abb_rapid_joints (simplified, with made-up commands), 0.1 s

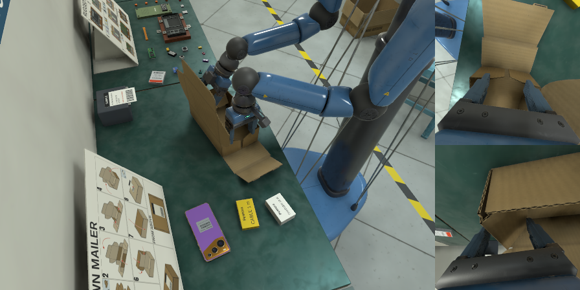R joints -6 -10 97 2 -52 -12, 490 -162 55, 57 10 -82, -28 96 -8, 78. L joints -26 2 97 0 -98 -48, 413 51 83, 2 0 -100, 96 27 2, 73. Torso joints 790. Base. Camera 627 662 870, -13 -59 -80, -97 24 -2
T_ROB_R: MoveAbsJ [-6.4,-10.2,97.1,2.5,-52.0,-12.5], v10, fine, tool0;
T_ROB_R: g_MoveTo 78.2;
T_ROB_L: MoveAbsJ [-26.3,2.2,96.6,-0.4,-98.1,-47.8], v10, fine, tool0;
T_ROB_L: g_MoveTo 72.9;
Set_torso [790.4];
Set_base [0.0,0.0,0.0];

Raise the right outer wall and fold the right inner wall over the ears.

T_ROB_R: MoveAbsJ [-6.2,-9.6,94.0,0.7,-49.1,-12.7], v150, fine, tool0;
T_ROB_R: g_MoveTo 78.1;
T_ROB_L: MoveAbsJ [-25.9,2.6,94.6,0.1,-97.3,-48.4], v80, fine, tool0;
T_ROB_L: g_MoveTo 73.3;
